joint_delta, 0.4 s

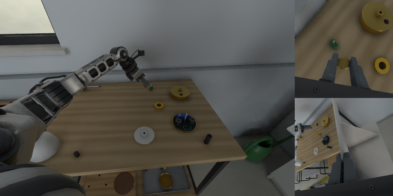R joints 120 68 -96 50 -46 100 -27, 481 -454 1151, 34 68 -65, 50 -72 -49, 3. L joints 54 51 -40 72 -102 69 -27, 604 351 883, 48 -33 -81, -56 -83 0, 24. Torso joints 357. Base. Head 31 39. Camera 114 44 1241, 67 40 -63, 52 -86 0

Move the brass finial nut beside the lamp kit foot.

R500500500498502502501497 L535413453533446504572491 B500500500
